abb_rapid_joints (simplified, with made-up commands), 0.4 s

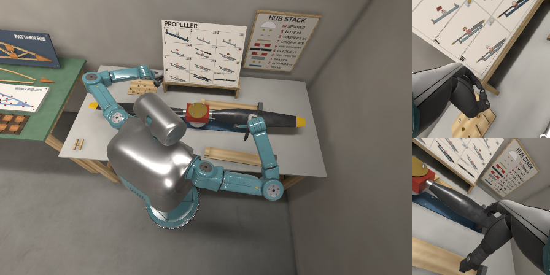R joints 77 69 -39 126 79 -89 35, 451 -289 293, 0 0 -100, 97 26 0, 96, tips 15 -22 118, 21 115 118, 4 117 120. L joints 116 78 -116 111 60 -56 55, 514 416 145, 0 1 -100, -98 -19 0, 4, tips 17 -33 106, 18 -59 107, 6 -45 63. Torso joints 275. Base. Camera -155 -367 1199, 42 23 -88, 55 -83 4
T_ROB_R: MoveAbsJ [76.8,69.4,-38.9,126.1,79.0,-89.4,35.5], v10, fine, tool0;
T_ROB_R: g_MoveTo 96.0;
T_ROB_R: Set_thumb [14.8,-22.4,117.9];
T_ROB_R: Set_index [21.0,115.5,118.4];
T_ROB_R: Set_middle [4.1,116.7,119.6];
T_ROB_L: MoveAbsJ [115.6,78.4,-115.7,111.1,59.6,-55.6,54.8], v10, fine, tool0;
T_ROB_L: g_MoveTo 3.7;
T_ROB_L: Set_thumb [17.5,-33.3,106.4];
T_ROB_L: Set_index [18.3,-58.8,107.2];
T_ROB_L: Set_middle [6.2,-45.1,63.1];
Set_torso [275.4];
Set_base [0.0,0.0,0.0];

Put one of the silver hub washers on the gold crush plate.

T_ROB_R: MoveAbsJ [76.8,69.4,-38.8,126.1,79.1,-89.4,35.5], v10, fine, tool0;
T_ROB_R: Set_thumb [14.9,-22.6,117.8];
T_ROB_L: MoveAbsJ [117.2,70.1,-113.0,117.5,63.7,-57.4,53.6], v300, fine, tool0;
T_ROB_L: g_MoveTo 0.0;
T_ROB_L: Set_thumb [18.6,-37.8,103.9];
T_ROB_L: Set_index [19.2,-54.0,104.9];
T_ROB_L: Set_middle [6.2,-44.3,63.8];
Set_base [-0.2,0.0,0.0];
